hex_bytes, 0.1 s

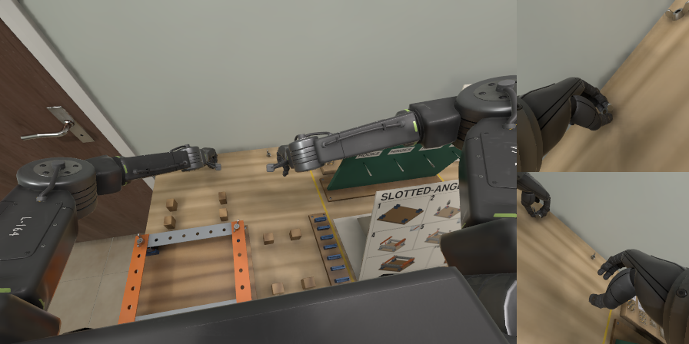R 80 504 377, 0 100 1, -14 -1 99, 36, tips 12 15 104, 20 64 105, 5 64 105, -8 34 55, -18 33 50. L -184 628 482, 1 100 7, -9 7 -99, 8, tips 13 -30 104, 19 -50 105, 5 -52 105, -8 -35 48, -18 -35 44. Base. Head -9 54. Camera 643, 0 81 58, 100 0 0

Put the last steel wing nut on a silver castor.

81488E8327D781A8CB8D8800800800800800800800800800800800800800800800804804736800800800FFF800800800800800800800800800800800800800800800800800800800800
